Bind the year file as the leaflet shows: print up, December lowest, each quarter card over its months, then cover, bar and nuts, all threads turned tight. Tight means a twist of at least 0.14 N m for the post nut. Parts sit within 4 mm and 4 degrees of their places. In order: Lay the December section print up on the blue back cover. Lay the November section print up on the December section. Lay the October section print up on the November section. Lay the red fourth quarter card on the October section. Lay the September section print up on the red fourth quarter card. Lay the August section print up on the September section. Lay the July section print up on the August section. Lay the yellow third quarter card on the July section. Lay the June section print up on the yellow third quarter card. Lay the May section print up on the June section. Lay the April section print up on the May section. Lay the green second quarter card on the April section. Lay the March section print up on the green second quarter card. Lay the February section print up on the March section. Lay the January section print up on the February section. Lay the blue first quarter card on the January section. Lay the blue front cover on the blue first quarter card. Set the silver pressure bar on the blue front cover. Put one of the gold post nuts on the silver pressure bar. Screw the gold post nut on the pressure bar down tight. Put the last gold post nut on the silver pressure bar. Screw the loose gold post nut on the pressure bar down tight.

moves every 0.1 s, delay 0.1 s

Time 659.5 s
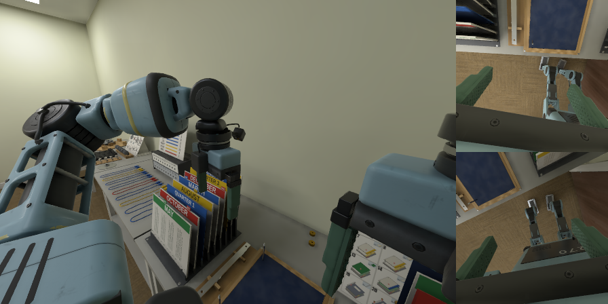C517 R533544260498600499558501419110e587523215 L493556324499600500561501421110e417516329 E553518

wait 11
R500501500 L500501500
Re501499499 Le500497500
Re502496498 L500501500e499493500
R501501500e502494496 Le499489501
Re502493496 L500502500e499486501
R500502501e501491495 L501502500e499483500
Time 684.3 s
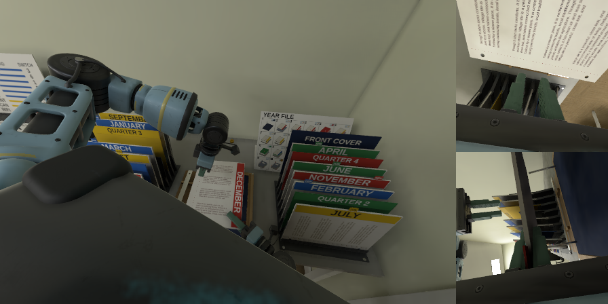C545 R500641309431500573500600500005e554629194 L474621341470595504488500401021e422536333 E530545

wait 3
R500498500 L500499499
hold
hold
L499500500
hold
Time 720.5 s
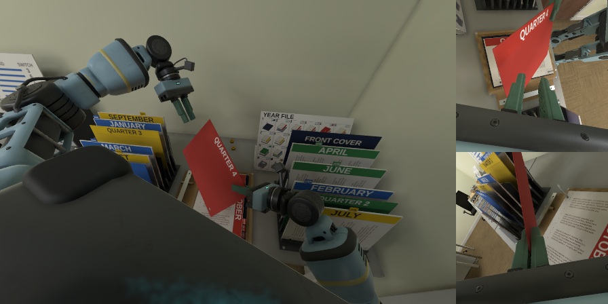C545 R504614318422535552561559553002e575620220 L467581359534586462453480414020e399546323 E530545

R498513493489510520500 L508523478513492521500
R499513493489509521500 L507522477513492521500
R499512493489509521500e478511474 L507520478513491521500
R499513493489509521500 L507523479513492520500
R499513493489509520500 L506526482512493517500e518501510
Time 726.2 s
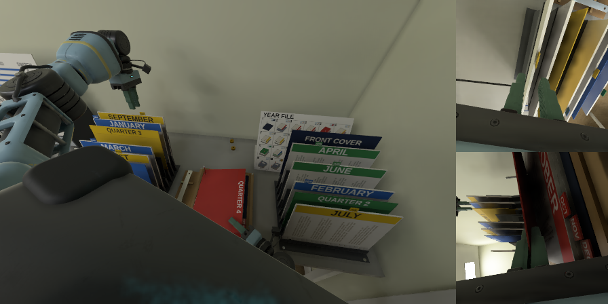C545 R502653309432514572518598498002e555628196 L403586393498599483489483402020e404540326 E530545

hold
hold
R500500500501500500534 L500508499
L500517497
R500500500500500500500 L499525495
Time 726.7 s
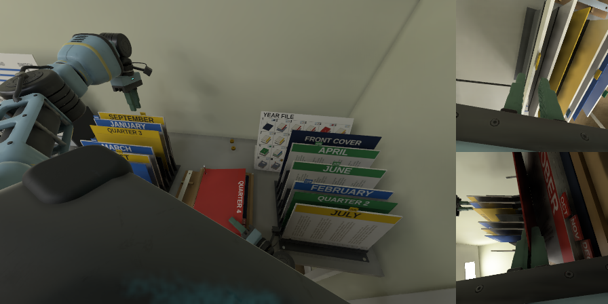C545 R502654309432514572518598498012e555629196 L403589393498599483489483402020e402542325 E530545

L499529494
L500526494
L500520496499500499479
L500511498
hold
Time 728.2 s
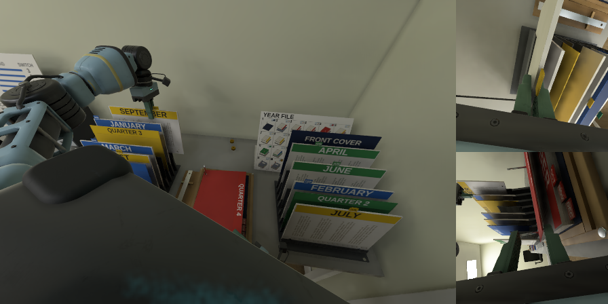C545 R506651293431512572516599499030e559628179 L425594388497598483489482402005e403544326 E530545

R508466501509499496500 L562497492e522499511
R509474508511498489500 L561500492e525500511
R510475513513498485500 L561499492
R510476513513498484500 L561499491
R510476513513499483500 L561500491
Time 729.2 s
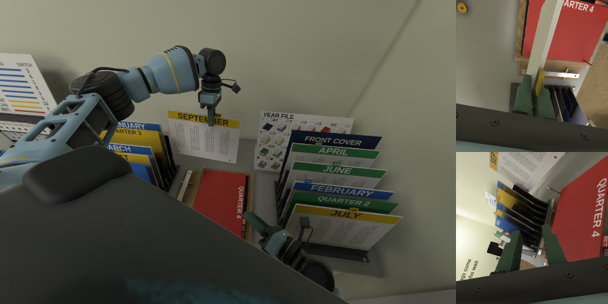C545 R516621303432513572556572540030e573626190 L485593372490599487475485404005e428543335 E530545

R507471512509494481500 L514497443504523509500e503492500
R506469512507492481500 L513497444504523509500e510484501
R505467512505490480500 L512497449503521509500e515477501
R504466512503488478500 L510498456503518508500e519476500
R503464511501486478500 L507498469502513506500e517479499
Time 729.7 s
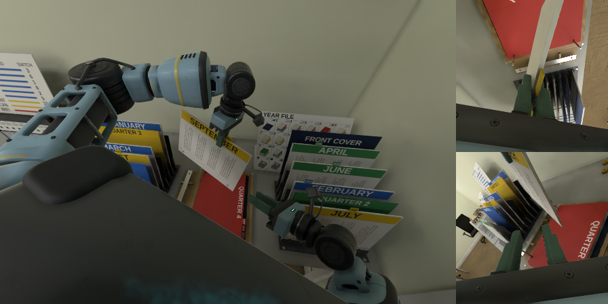C545 R519604309429528565570542558030e585619211 L493592343471596502441484420005e434535335 E530545

R502465510500486478500 L504498481501508504500e512487499
R499473510499488481500 L501500491e506495500
R494481512499491485500 L500499498
R486497513499495492500
R480510514500498497500
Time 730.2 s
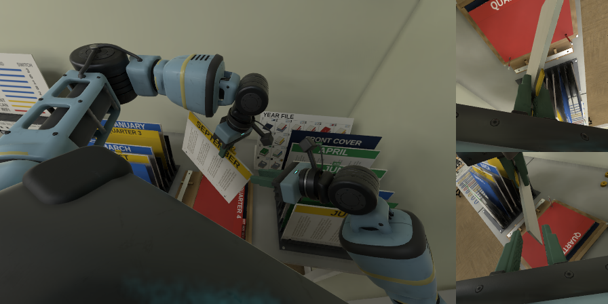C545 R518590315431553550566518573030e591604235 L495592335468594507434483426005e437531335 E530545

R477517514
R478516514
R481514512
R486511509500500501470
R493506505
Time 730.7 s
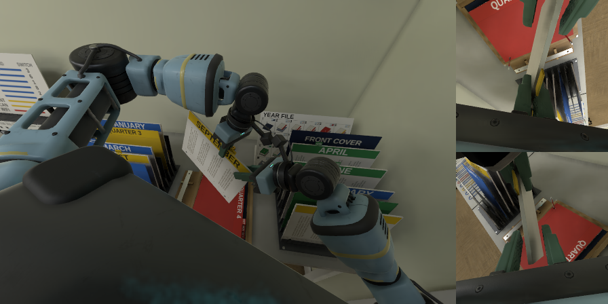C545 R506598322431554549565517574029e583605239 L495591335468594507434483426005e437531335 E530545

hold
hold
hold
hold
L500500499500501500516
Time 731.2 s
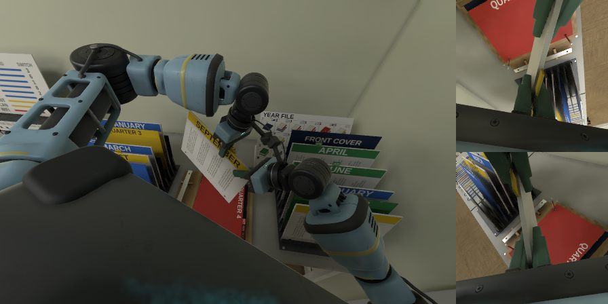C545 R505599323431554549566517573005e582606239 L495591336467594506435482426005e437531335 E530545

hold
hold
hold
R499499500 L500499500
R499504499 L503493500
R499509498 L505485499e505486497
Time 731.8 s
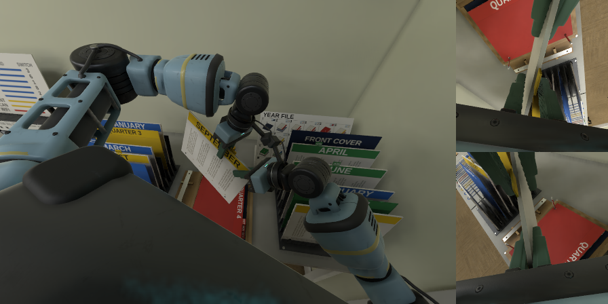C545 R505599323431554548565518574005e582606239 L495591335467594507435482426021e438531335 E530545

R500513497 L508476498e508476495
R500513496500501502500 L508473498501499500500e508473494
R499515495497503506500 L499483500502496500500e501479494
R498511495495504510500 L489495504502492500500e490489496
R497511494492507516500 L481506507503489499500
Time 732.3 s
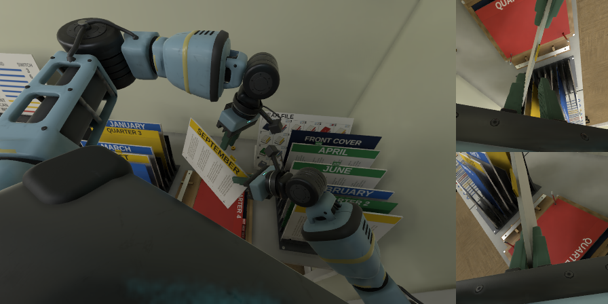C545 R505607322430552549566524571005e581610234 L496581336467594507438484423021e438520332 E530545

R497514492490509521500 L477515508503487499500
R498513492489510522500 L476515507504487498500
R499513492488510523500 L476515507504487498500
R499513492488509523500 L476515507503487499500
R498513491489509523500 L476516508503488499500
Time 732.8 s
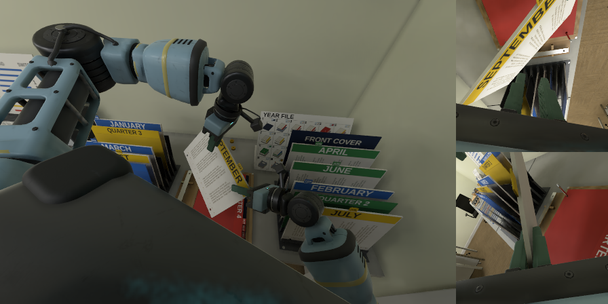C545 R504614318422533553560562550005e573621219 L484588339468595505458491410021e425525332 E530545

R498513492489510522500 L477518508503488499500
R499514492488510522500 L479520506503488499500e481507496
R499513492488510523500 L484524503503489499500
R500513493488510523500 L490527501503491499500
R500515492488509523500 L495530499502493499500e496518502
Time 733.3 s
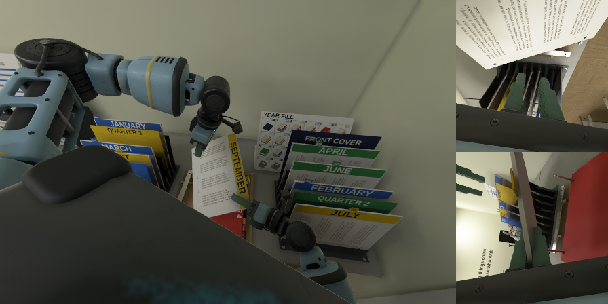C545 R504622313423513562534591523005e563627203 L473600342469595504478497402021e417531331 E530545

R499518492489509522500 L499531498501495499500
R497527493491508518500 L502532497501496499500
R495533493494506515500 L504530496501497499500
R496530495496504510500e485501491 L503526496501498500500
R496521497497502505500e495500497 L502520497501498500500
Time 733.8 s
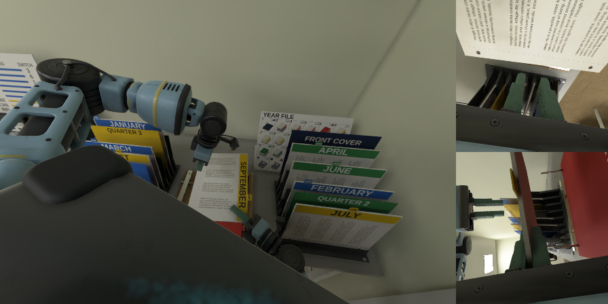C545 R503636310431500572502600502005e551629193 L473616341469595503487499401021e419539332 E530545

R498510499e501500500 L501510499
hold
R500500499 L500500500
hold
hold
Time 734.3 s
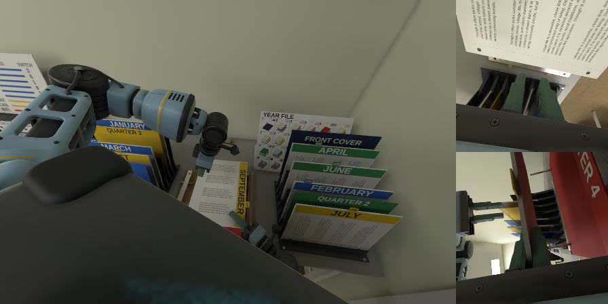C545 R502640309431500573500600500005e552629193 L473620340469595504488500401021e420540333 E530545

hold
R498499499501501501500
R497500499
R496501499e498500499
R496503499501501500500e501500500
R498505499e502500500
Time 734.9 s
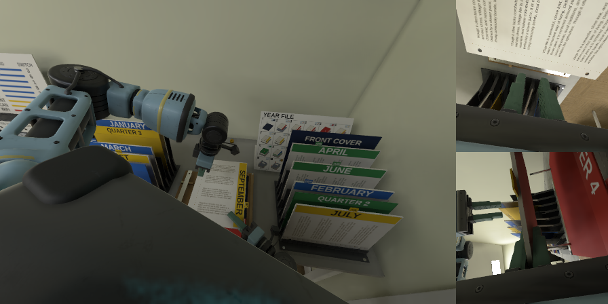C545 R500641309433500574500600500005e551629193 L473620340469595504488500401021e420540333 E530545

R499506499e501500501 L499500500
R500506500e499500502 L495497501499500499500
R500507500e497500502 L489492502498500497500
R500508500501500499500 L479484504497499495500
R499510500501500497500 L469479506495499494500
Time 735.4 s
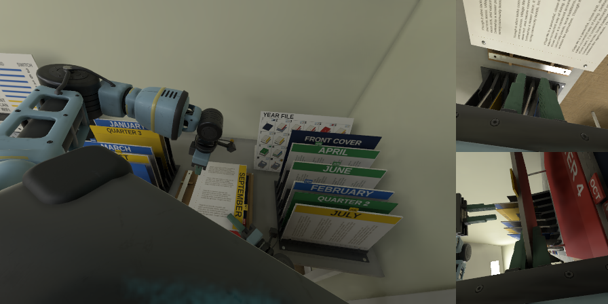C545 R500645308433501574501600500005e551629193 L468617341473596501489498401021e411539330 E530545

R499512500500500494500 L464475508495499493500
R499512500500500493500 L462473508494499493500
R500511500500500492500 L461472508494500492500
R499510500500500493500 L460472508494500492500
R499506500501500495500 L460474508494499493500
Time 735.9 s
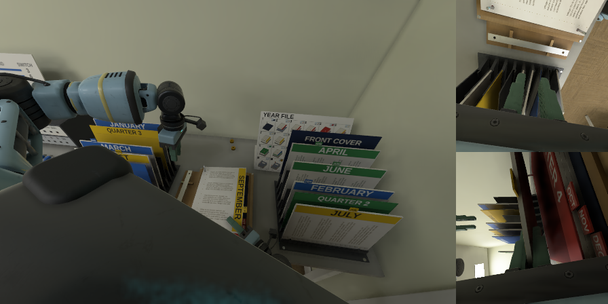C545 R500652309434511574514599498005e554629194 L448602345489599490488489401021e387540314 E530545

R500503500501500497500 L459476508495499494500
R500501500 L456481508496499495500
L453487508497499497500
L452494507498500499500
L451499507499500500500
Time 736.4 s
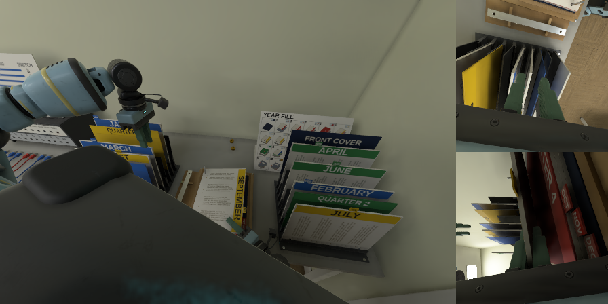C545 R500653309434513574517599498005e554629195 L423594349498599483488483402021e375545300 E530545

L451501506
L451502506
L458506505e492509485
Re501502499 L466511503e494510488
L480513501
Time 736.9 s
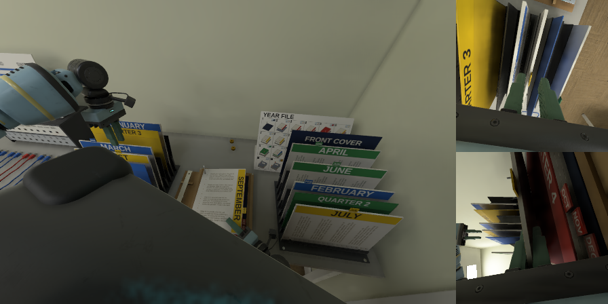C545 R499653308434512574516599498005e554629194 L399596350498598482488482402021e369549290 E530545

L493510499
L499508499
hold
hold
hold
R500499500501500500527 L500508498
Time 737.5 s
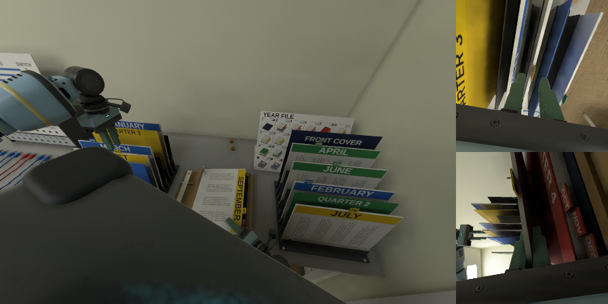C545 R499653308434513574517599498005e554629194 L397599350498598483489482402021e369550289 E530545

L500517497
L500525496
L500529495
L499527495
L499520497500500499479
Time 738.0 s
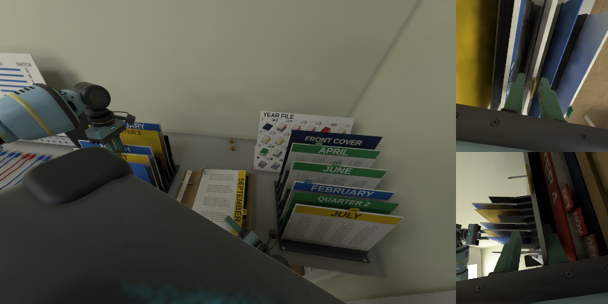C545 R499653308434512574517599499032e554629194 L397612348498598483489482402021e368550288 E530545

L500511499
hold
hold
R500500498 L500498500
R502500492 L501492501
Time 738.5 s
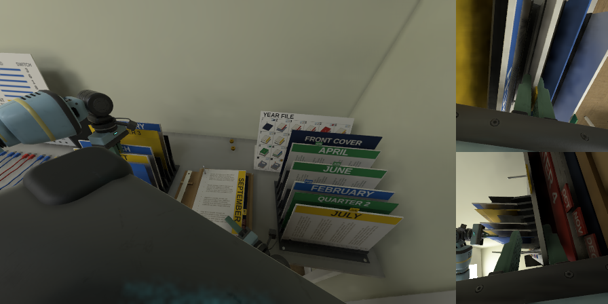C545 R499653308434512574517599499032e554629194 L397614347498598482488482402005e368550288 E530545

R504500485 L503485503
R505500479 L514478502501500501500
R506499475 L528475501
R507497473 L543475499
R507492474500499502497 L554476497
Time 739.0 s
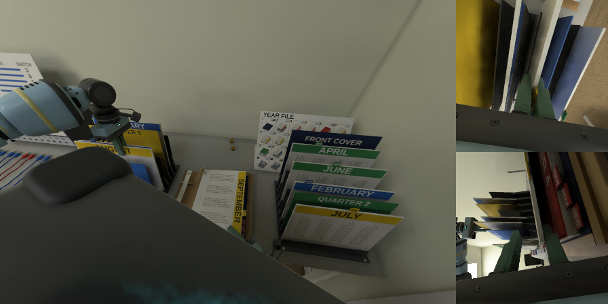C545 R502652297434512574517599499032e557628182 L408604348498598482488482402005e370548293 E530545

R506479481502499504500 L559480495
R507468490505499503500 L561484494e519486530
R509468500509499496500 L562489494e523482532
R511473509512499487500 L562493493500500499500e528481532
R511476513514500483500 L562498492e533482533
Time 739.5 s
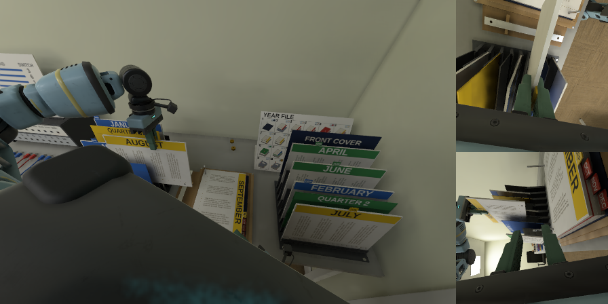C545 R507639294433507574522597511029e563627178 L442597346498598482489482402005e383541309 E530545

R512474514515500483500 L563499491
R512475513514499483500 L563500491
R512474514513499482500 L561500491500501500500
R512474514513500482500 L554498490501507502500
R512474513513499482500 L546497490502513505500e547484522
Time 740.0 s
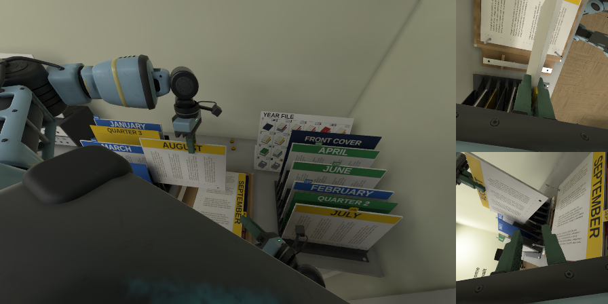C545 R513625301435509576552578535029e570627185 L474596342495598483485483403005e405533326 E530545

R511473513512497482500 L535495491504519507500
R509472513510495481500 L525494491504522509500
R508469513508493480500 L521494491504523509500
R507466512506491479500 L520494492504523509500
R505466512503488479500 L519494493504521509500
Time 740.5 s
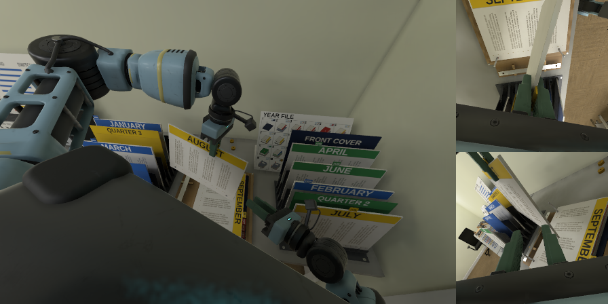C545 R518608308433521571570547553029e580624200 L489593337476597497450485415005e428527333 E530545

R504467511501486479500 L517495494504518508500
R503466510499486479500 L512496496503513505500
R502467510497486479500 L507497498502508503500
R498474510497488482500 L502498499501504502500
R494485510498491486500 Le503496499
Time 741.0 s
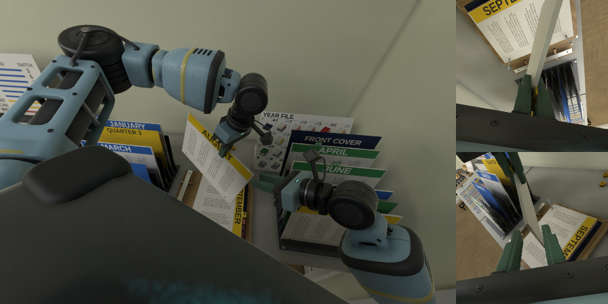C545 R519592314430548553568521570029e593607229 L495592336468594507434483427005e438524333 E530545

R487499512499494493500
R480510514
R477517515500500500500 L500500500
R477517514
R481514512
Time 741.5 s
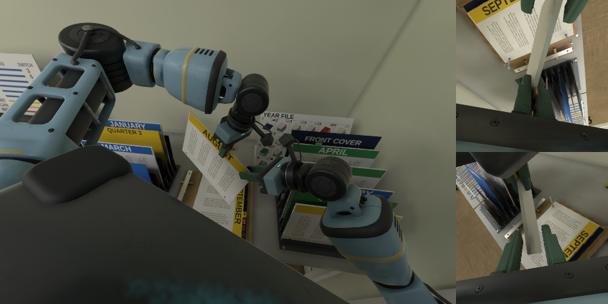C545 R509596321431553549565518574029e586604238 L495592336467594507434483427005e439524333 E530545

R487510509500500500471
R493505504
hold
hold
hold
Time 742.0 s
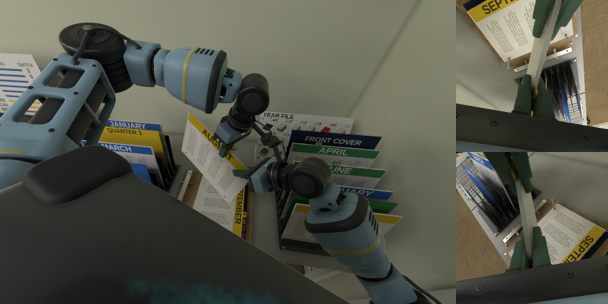C545 R505599323431554549566517573005e583605240 L495592336467594507435483426005e439524333 E530545

hold
L500500499500501500516
hold
hold
hold
R500502500 L501496500
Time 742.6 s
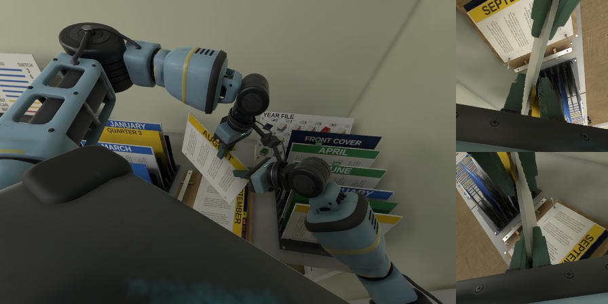C545 R505599323431554548565518574005e583605240 L495592336467594507435483426021e439524333 E530545

R500506499 L504489500
R500510498 L507481499
R499512497 L509473498
R498512497500501503500 L504476499501498500500
R498512496498503506500 L494488502502493499500
